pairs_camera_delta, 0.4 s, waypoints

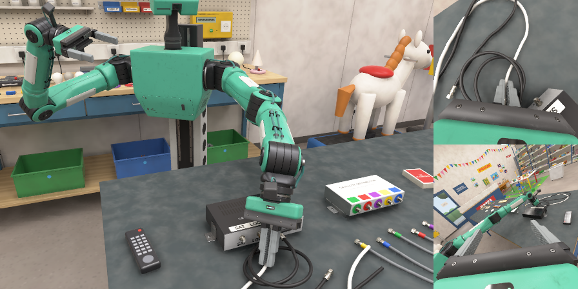R -332 -277 921, 94 30 -18, -34 63 -70, 110. L 103 236 655, -15 98 -9, -87 -9 48, 6. Camera 492, 1 -92 -40

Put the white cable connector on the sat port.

R: position x=+0 y=+0 z=+0 rotation rx=-0.1 ry=+0.0 rz=+0.0 | L: position x=-3 y=+4 z=-11 rotation rx=-2.0 ry=-8.0 rz=-4.3 grip=-6
